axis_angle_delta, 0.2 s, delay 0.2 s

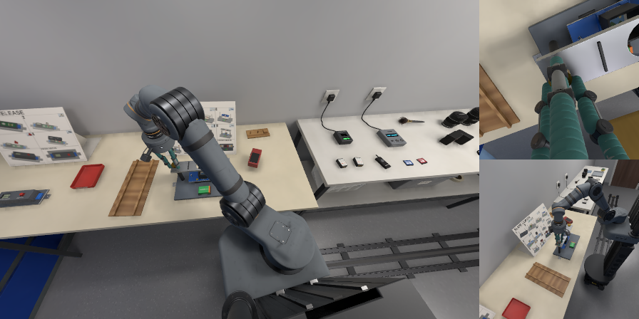R 490 347 155, 0 -1 -100, 21 -98 1, 28. Base. Head -13 54. Camera 12 152 759, 58 -14 -80, -23 -97 0

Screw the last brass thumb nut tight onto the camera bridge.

position: 0.0 0.1 -0.1; rotation: 0.00 -0.01 -1.00 48.1; gripper: 2.3
base: 0.0 0.0 0.0
